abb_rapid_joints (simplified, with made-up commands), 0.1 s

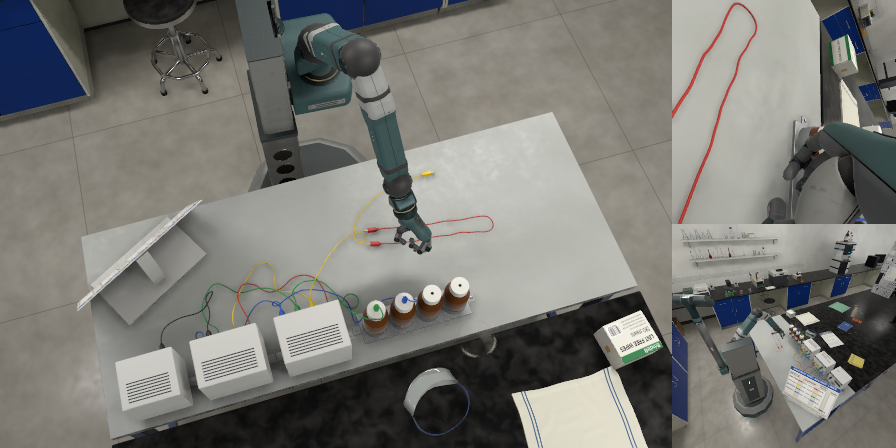R joints 75 42 107 -5 -46, 195 -560 75, -39 -24 -89, 77 -62 -17, 13, tips 18 27 106, 17 67 108, 7 44 74. Torso joints 661. Base. Camera -112 -1270 1943, 6 41 -91, 98 -21 -3
MoveAbsJ [74.9,42.1,107.2,-4.8,-46.4], v10, fine, tool0;
g_MoveTo 13.2;
Set_thumb [17.8,27.3,106.4];
Set_index [17.5,67.1,107.9];
Set_middle [6.6,44.0,73.9];
Set_torso [661.3];
Set_base [0.0,0.0,0.0];

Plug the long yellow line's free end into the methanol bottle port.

MoveAbsJ [74.8,42.2,107.0,-4.7,-46.3], v60, fine, tool0;
g_MoveTo 12.8;
Set_thumb [17.8,27.2,106.4];
Set_index [17.5,66.6,107.7];
Set_middle [6.6,44.0,74.0];
Set_base [-23.0,-0.3,1.5];
